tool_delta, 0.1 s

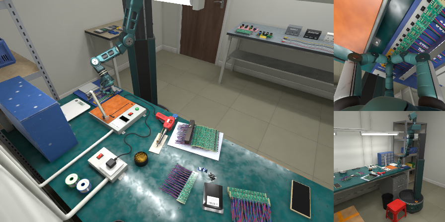R -413 779 1086, 3 100 4, -81 0 59, 12, tips 0 -14 136, 12 7 137, -12 7 137. Base. Camera 1560, 0 66 75, 100 0 0

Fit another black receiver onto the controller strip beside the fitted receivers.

R499500490500500500499t500500500i500500500m500500500 B500500500
